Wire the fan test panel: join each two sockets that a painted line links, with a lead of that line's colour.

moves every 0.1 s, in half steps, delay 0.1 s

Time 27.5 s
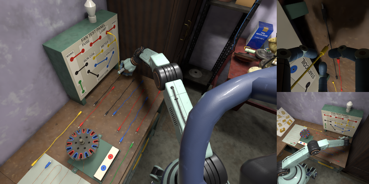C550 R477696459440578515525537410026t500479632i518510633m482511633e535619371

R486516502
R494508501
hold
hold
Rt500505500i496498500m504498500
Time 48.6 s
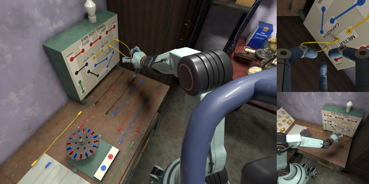C550 R491647437447543573440420504026t500479632i518511632m482510633e543567325

R453534485512482435500
R453530487512478437500
R454528489510474438500
R456526491510472440500
R458524493509472444500
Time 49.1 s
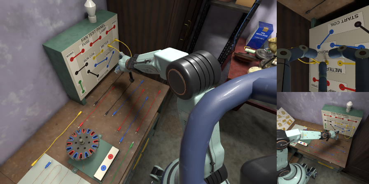C550 R479655433464562570408467481026t500479632i518511632m482510633e536570325

R456528491507470442500
R456528489502468441500
R454536489499468441500
R454542491495470444500
R459550495489470445500
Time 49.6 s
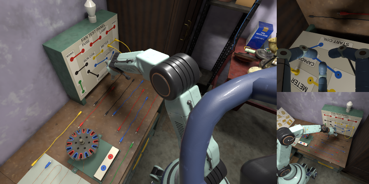C550 R468665431483576563413519454026t500479632i518511632m481510633e525577330

R463558498483470446500
R474566502479470449500
R485572505474470454500
R493576507471470460500
R500578510472474466500
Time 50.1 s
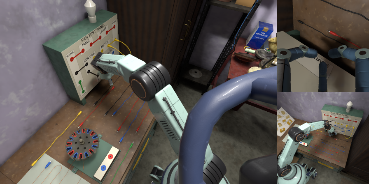C550 R462683431506590543445539426026t500479632i518511632m481510633e511596342

R504578510478482475500
R504576510486490486500
R503568508492496491500
R503558508495500495500
R503534504
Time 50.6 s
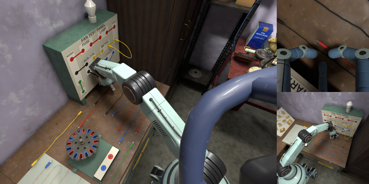C550 R463702433516593532458536417026t500479632i518511632m481510633e506614351

R502514502
hold
hold
R503514508500498500500
R507528515500496500500
